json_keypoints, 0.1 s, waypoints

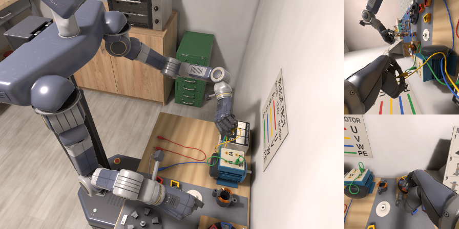R 497 -281 1009, 28 47 -84, 93 -34 12, 9, tips 17 30 106, 18 64 108, 6 44 74, -10 41 66, -21 39 60. L 617 0 1031, 72 -43 -55, 47 88 -7, 0, tips 18 -35 106, 19 -56 108, 6 -45 63, -10 -43 56, -22 -42 51. Base. Camera 498 -592 1743, -14 66 -74, 97 23 1
{"right": {"points": [464.0, -336.5, 1110.1, 484.0, -275.6, 1007.6, 510.9, -285.5, 1011.1], "thumb": [17.0, 30.0, 106.4], "index": [17.6, 64.1, 107.6], "middle": [6.5, 43.7, 73.9], "ring": [-9.7, 40.5, 65.9], "little": [-21.4, 39.1, 59.6]}, "left": {"points": [530.7, 51.8, 1096.4, 621.6, 8.9, 1030.2, 612.0, -8.8, 1031.6], "thumb": [18.1, -35.3, 106.0], "index": [18.9, -56.2, 107.9], "middle": [6.5, -44.8, 62.6], "ring": [-10.0, -43.3, 55.7], "little": [-21.8, -41.8, 50.8]}, "base": [0.0, 0.0, 0.000]}

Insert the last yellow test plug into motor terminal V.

{"right": {"points": [464.9, -337.4, 1110.1, 483.4, -275.8, 1007.6, 511.1, -285.9, 1010.9], "thumb": [17.0, 29.8, 105.5], "index": [17.5, 63.8, 107.6], "middle": [6.5, 43.6, 73.2], "ring": [-9.7, 40.5, 65.4], "little": [-21.0, 39.2, 58.9]}, "left": {"points": [562.0, 10.3, 1055.5, 659.3, -37.0, 1002.6, 649.6, -54.4, 1004.1], "thumb": [20.6, -54.9, 93.0], "index": [22.6, -37.1, 94.6], "middle": [6.5, -44.6, 63.2], "ring": [-10.1, -43.6, 55.5], "little": [-21.3, -41.4, 51.2]}, "base": [0.4, -0.4, 0.000]}
